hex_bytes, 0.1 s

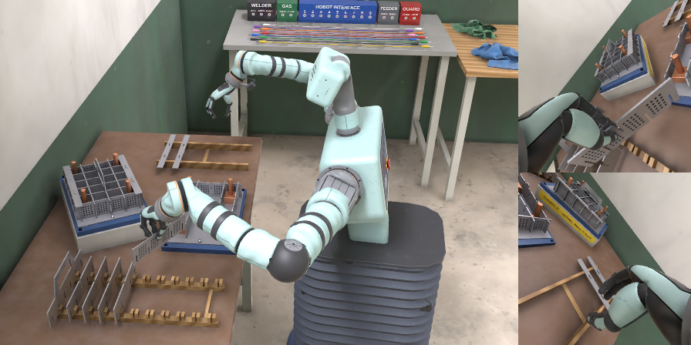R -132 934 1910, 0 100 0, -98 0 -21, 31, tips 13 17 104, 18 61 105, 3 61 105. L -260 942 1241, -6 100 8, 86 9 -50, 0, tips 13 -31 104, 18 -42 105, 4 -43 106. Base. Camera 1105, 0 52 85, 100 0 0

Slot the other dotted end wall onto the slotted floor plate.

8008008008008008009CF8008008008008008008008008008A17DD8077F18098E4FFF800800800800800800800800800800800800
